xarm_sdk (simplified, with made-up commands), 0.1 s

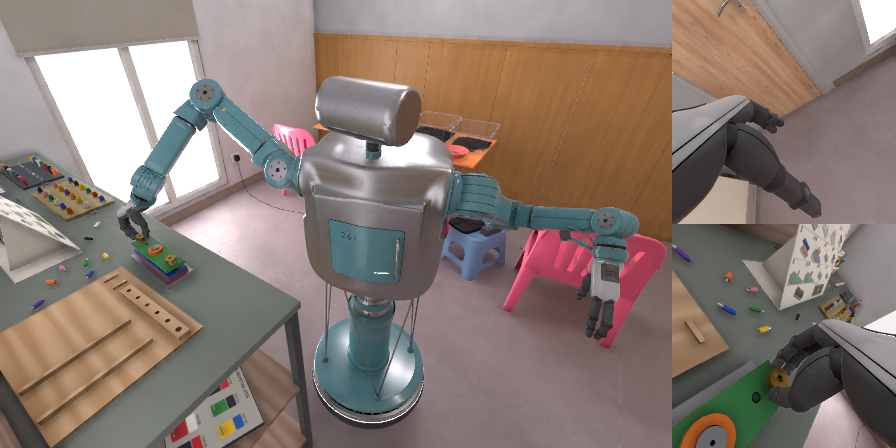R 237 -693 83, 0 1 -100, -1 -100 -1, 21, tips 9 29 124, 25 63 125, 7 66 125. L 145 540 49, 0 0 -100, -100 0 0, 96, tips 15 12 123, 21 -106 124, 4 -106 125. Base. Camera 837 151 676, -79 -27 -56, -31 95 -1
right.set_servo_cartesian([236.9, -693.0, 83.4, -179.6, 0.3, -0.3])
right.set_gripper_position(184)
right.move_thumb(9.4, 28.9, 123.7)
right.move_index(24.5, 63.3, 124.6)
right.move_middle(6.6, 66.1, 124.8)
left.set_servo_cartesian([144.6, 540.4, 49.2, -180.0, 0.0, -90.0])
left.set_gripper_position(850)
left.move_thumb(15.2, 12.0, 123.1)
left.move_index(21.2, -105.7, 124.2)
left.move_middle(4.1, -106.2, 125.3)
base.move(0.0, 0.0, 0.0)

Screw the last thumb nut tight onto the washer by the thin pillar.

right.set_servo_cartesian([237.1, -695.3, 83.4, -180.1, 0.4, -16.3])
right.set_gripper_position(52)
right.move_thumb(25.4, 49.9, 116.7)
right.move_index(22.8, 55.9, 122.9)
right.move_middle(5.9, 55.8, 121.4)
left.set_servo_cartesian([144.7, 540.3, 49.6, -180.0, 0.0, -90.0])
base.move(0.0, 0.1, 0.0)
